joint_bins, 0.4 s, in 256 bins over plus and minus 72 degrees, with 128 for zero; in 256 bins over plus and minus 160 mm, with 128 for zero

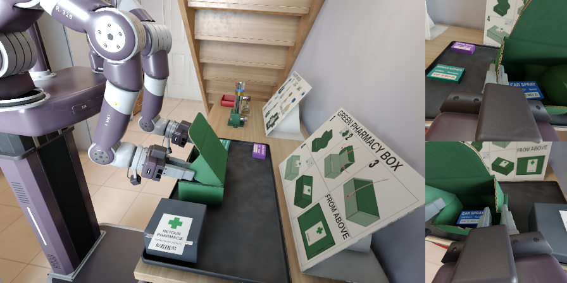R joints -11 41 67 94 -4 -93 -3, 435 -100 109, 91 25 -33, 27 -96 3, 26. L joints -28 47 65 85 26 -90 5, 459 87 102, 97 -2 -25, -3 -100 -3, 6. Torso joints 807. Base. Camera 553 -575 475, -10 87 -48, 99 15 6

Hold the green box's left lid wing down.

174 105 115 148 62 168 99 81 128 128 128 128 128 128 128 0 128 128 128 128
